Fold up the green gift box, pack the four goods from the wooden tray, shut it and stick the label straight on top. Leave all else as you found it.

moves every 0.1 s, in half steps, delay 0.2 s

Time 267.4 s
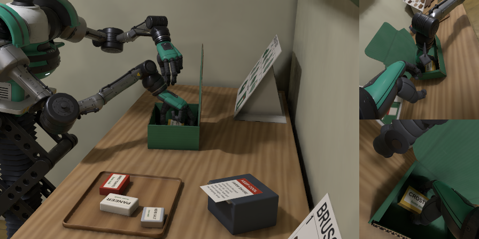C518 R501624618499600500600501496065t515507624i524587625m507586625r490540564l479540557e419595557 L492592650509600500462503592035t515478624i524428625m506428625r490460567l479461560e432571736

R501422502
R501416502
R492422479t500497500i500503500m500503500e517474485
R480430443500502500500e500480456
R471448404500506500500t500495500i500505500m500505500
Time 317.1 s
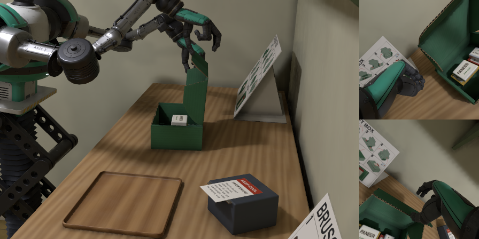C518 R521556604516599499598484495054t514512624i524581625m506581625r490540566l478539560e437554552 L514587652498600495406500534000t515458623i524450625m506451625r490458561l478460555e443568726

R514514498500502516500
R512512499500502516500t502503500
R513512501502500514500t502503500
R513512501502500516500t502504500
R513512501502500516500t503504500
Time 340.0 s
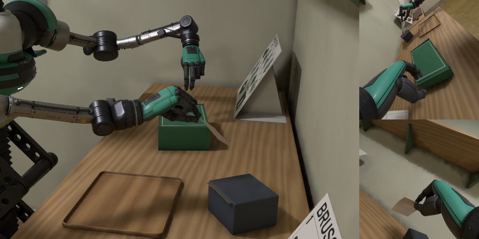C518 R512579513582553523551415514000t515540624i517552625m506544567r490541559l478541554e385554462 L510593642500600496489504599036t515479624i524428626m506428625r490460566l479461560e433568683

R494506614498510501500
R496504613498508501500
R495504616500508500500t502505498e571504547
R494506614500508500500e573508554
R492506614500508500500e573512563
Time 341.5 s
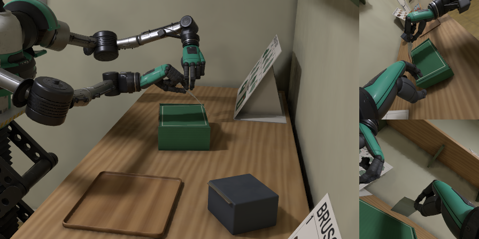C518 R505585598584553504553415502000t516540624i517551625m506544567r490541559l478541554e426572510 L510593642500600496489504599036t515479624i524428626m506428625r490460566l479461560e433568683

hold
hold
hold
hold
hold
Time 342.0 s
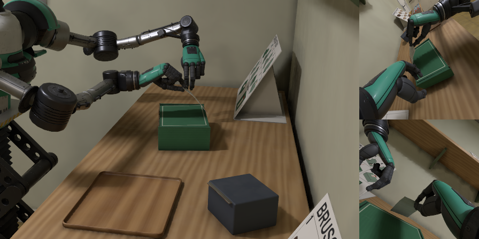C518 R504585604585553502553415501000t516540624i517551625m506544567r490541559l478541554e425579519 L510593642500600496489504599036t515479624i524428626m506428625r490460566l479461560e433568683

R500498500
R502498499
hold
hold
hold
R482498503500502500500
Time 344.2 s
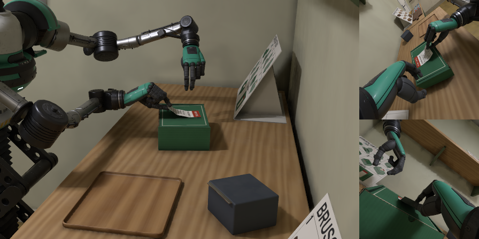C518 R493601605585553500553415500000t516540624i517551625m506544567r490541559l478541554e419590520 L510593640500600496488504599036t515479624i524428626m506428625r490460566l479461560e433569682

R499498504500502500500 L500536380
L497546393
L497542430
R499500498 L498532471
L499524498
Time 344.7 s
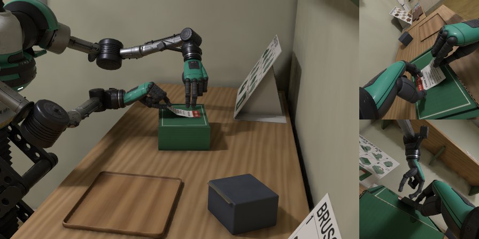C518 R493601605585553498553415499000t516540624i517551625m506544567r490541559l478541554e419591522 L511601609500600497489503599036t515479624i524428626m506428625r490460566l479461560e439574669

L499520502
L499518502
Ri500496499
hold
Lt500500501
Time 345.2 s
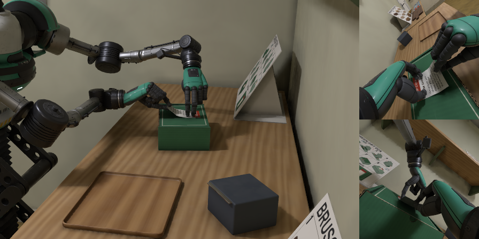C518 R492601605585553498553415499000t516540624i517551625m506544567r490541559l478541554e419591522 L511605606501600496488504599036t515479624i524427626m506428625r490460566l479461560e439576667

hold
Rt500503499i500498499
Rt500499500i500500499
Ri500501500
Rt500498500i500502500 Li500500499
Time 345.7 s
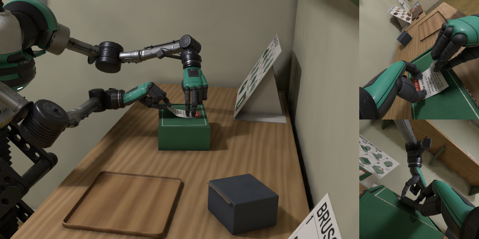C518 R492601605585553498553415499000t516540624i517552625m506544567r490541559l478541554e419591522 L511605606501600497488503599036t515479624i524427626m506428625r490460566l479461560e439576667

Rt500498500i499503501
Rt500498499i499504500
Rt500492500i499510500m500500502r500500502l500500502
Rt500489500i499511500m500499504 Lt500501501i500500501
Rt499489500m500498504
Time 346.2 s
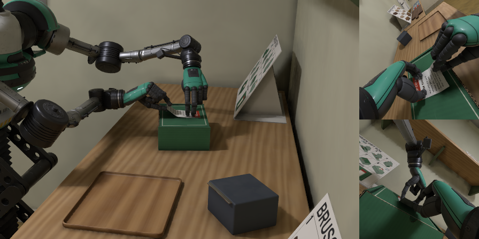C518 R492601605585553498553415499000t516535624i516554626m506544567r490541559l478541554e419591522 L511605606501600497488503599036t515479624i524428625m506428625r490460566l479461560e439576667

Rt499492499m500499503r500500502l500500502
Rm500500502
Rm500501502r500500502 Lt500502500
R504498501t499500500r500500502l500500501
R511496501t499502500m500501502
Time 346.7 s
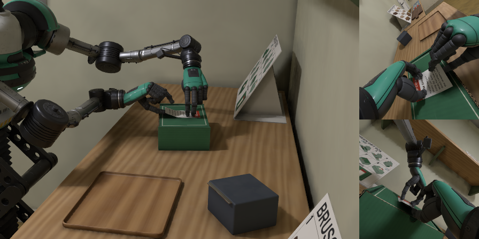C518 R493601605585553498553415498017t515521624i515565626m507542572r490541562l478541557e419591522 L511605606501600497488503599036t515478625i524427626m506428625r490460566l479461560e439576667

R506496500501498502500r500500502
R496502499t500503501l500499501
R484506500t501504501r500499502l501498502
R476508503t501505501e497502497
R474504503
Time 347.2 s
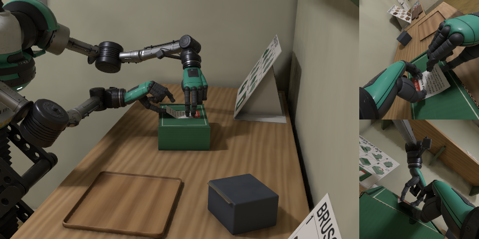C518 R493600605585553499553415499017t514523624i515566626m507543574r490541565l478541558e419590522 L511605606501600497488503599036t515479624i524427626m506428625r490460566l479461560e439576667

R475500501499500504500t500502500
R475498499499500513500
R478494494500500516500
R483494492500500515500
Lt501502501
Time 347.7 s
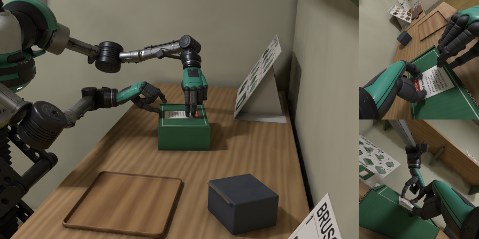C518 R486601605583556499556417499012t515528625i515566626m507543574r490540566l479539560e418591520 L511605606501600497488503599036t515479624i524428626m506428625r490460566l479461560e439576667

R500500500
R501502502501500502500
Lt501502500
R502500499
R504498493 L501516502
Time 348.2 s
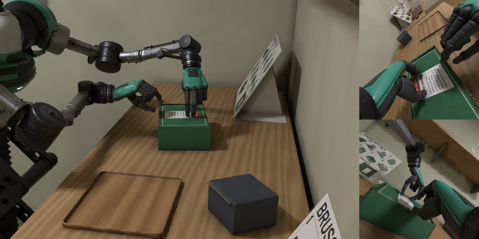C518 R483600604579561499561421499012t515528625i515566626m507543574r490540566l479539560e417592519 L511605606501600497488503599036t515479625i524428626m506428625r490460566l479461560e439576667

R508488454500498500500 L501498502
R513478411501494502500e488476406 L495482504
R519470381501492502500e478464377 L472480506e488498530
R522466378501492502500t500498500i500502500e468456378 L452490505t500499500
R523468380499492502500t500497500i500503500e458454387 L458516505
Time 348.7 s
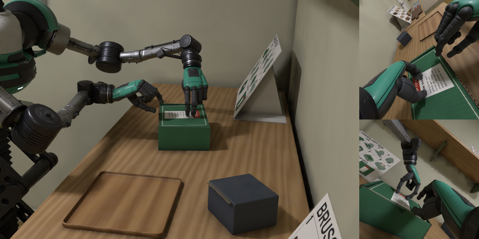C518 R485599596578562500562422500012t515528625i515566626m507543574r490540566l479539560e416590510 L511604606500600497488503599038t516480624i524428626m506428625r490460566l479461560e439576668

R524466383499492502500t500498500i500502500e452448393 L480528503
R528470382501492502500t500496500i500504500e444446401 L496526501t499499500
R531472386501494502500t500498500i500502500 L502510499
R527476403501494502500t500494500i500506500 L502496499
R518484431t500499500i499501500 L498482499
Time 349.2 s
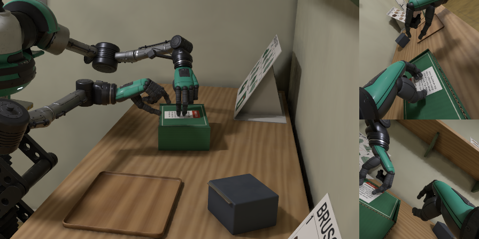C518 R491591567577563506563423505016t515525625i515568626m507544574r490540566l479539560e406578482 L504605607501600496488504599037t516479624i524428626m506428625r490460566l479461560e435578674

R511490464t500494500i499506500 L474480497
R503496487t500499500i500501500 L453490494
Rt500493500i500506500 L457514495
Rt500499500i500501500 L481528497
Rt500494500i500506500 L498526499
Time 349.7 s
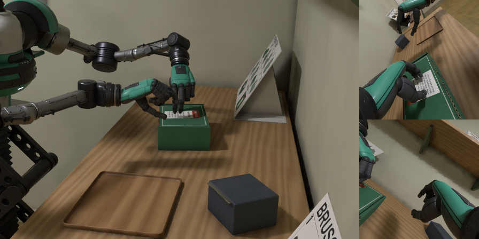C518 R495587551576564508564423507025t515519625i515575626m507544574r490540566l479539560e398571472 L499603606500600497488503599036t515479624i524428626m506428625r490460566l479461560e433578676

Rt500494500i500506500
hold
hold
R502500501
Rt500498500i500502500 L501508502
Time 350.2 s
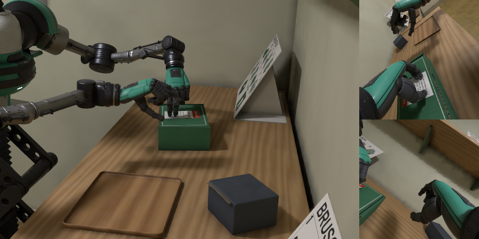C518 R495587551576564508564423506036t515512625i515582626m507544574r490540566l479539560e398571472 L497605605500600497488503599037t515480624i524428626m506428625r490460566l479461560e432579678

Rt500497500i500503500 L500494500
L508480500
L544478500
L582488502
L604500500
L602504501
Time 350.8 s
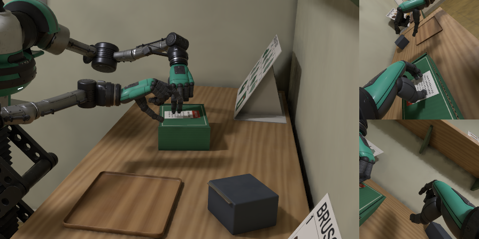C518 R495587552576564508564423507041t514508625i515585626m507544574r490540566l479539560e398571472 L502603606500600497488503599036t515479624i524428626m506428625r490460566l479461560e434578676

L566516500
R498500501500498500500 L527526501
L502522501
L499514502
L501500502
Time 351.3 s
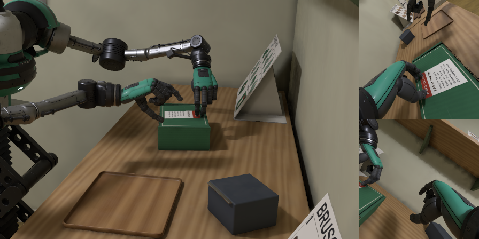C518 R495587551576564508564423507041t514508625i515585626m507544574r490540566l479539560e398571472 L519605606499600496489504599037t516479624i524428626m506428625r490460566l479461560e443572661

L502482506500498500500t501504501i500497500m500497501
R504500499 L495456528496486499500
L484436556493474496500
L474440580493466496500t500504500i500496500m500496500e453500594
L471454591493464496500t500501500i500499500m500499500
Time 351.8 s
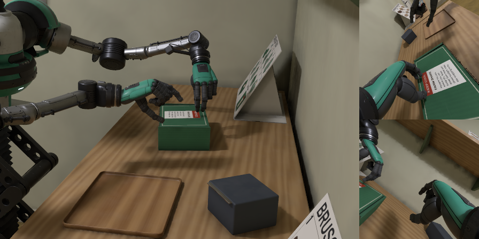C518 R496587551576564509564423507041t514508625i515585626m507544574r490540566l479539560e397571472 L518600609501600495483505598042t515482625i524425626m506425626r490460566l479461560e443572664

L473466597493462498500t500505500i500495500m500495500
L473470597493462498500t500501500i500499500m500499500
L473472597493464498500t500506500i500494500m500494500
L471472597493464498500t500501500i500499500m500499500
L471476599491464498500t500506500i500494500m500494500
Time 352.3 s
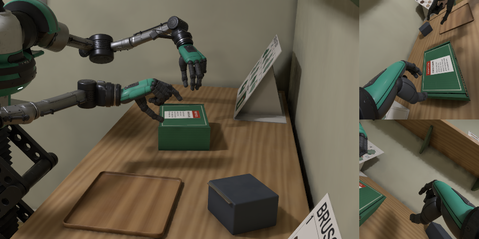C518 R495587552576564509564423507041t514508625i515585626m507544574r490540566l479539560e397571472 L512590629506599491456511589050t515485625i524421626m506421626r490460566l479461560e428572686

L471478597493466498500t500502500i500498500m500498500
L477484581496472499500t500506500i500494500m500494500
L483488559496478499500
L492494531
L497496511500496500500
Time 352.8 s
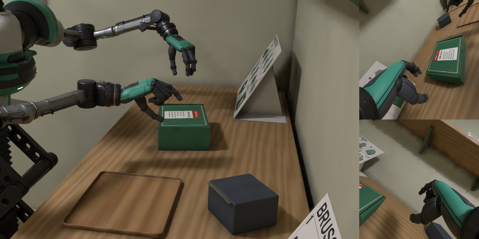C518 R495587552576564509564423507041t514508625i515585626m507544574r490540566l479539560e397571472 L505584653512599488432517572060t515491625i524415626m506416626r490460566l479461560e409564703

R500500500
L500500500
hold
hold
hold
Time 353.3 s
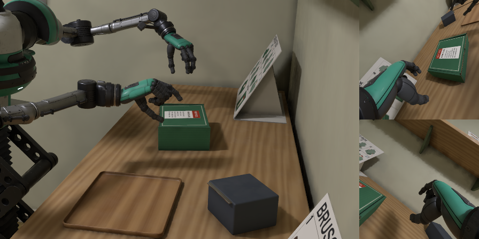C518 R495587551576564508564423507041t514508625i515585626m507544574r490540566l479539560e397571472 L504583656513598488429517568066t515494625i524412626m506412626r490460566l479461560e405560706

hold
hold
hold
hold
hold
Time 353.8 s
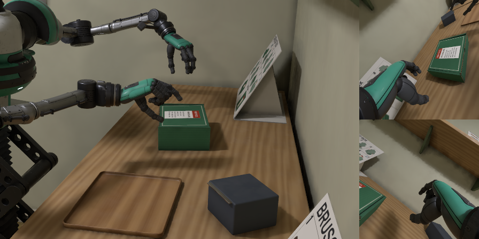C518 R495587552576564508564423507041t514508625i515585626m507544574r490540566l479539560e397571472 L504583656513598488429517568066t515494625i524412626m506412626r490460566l479461560e405560706

done
